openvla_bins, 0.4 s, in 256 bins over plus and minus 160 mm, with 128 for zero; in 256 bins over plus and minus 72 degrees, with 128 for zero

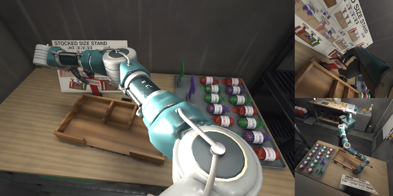R -297 -96 736, 34 67 65, 23 -74 64, 26, tips 15 26 124, 24 67 125, 6 67 125, -10 40 64, -22 39 58. Base. Head -55 48. Camera 1476, 0 -67 -75

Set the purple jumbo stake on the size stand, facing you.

126 117 117 128 127 127 69 128 128 128 128 128 128 128 128 128 128 128 129 128 128 128 128 128 128 128 128
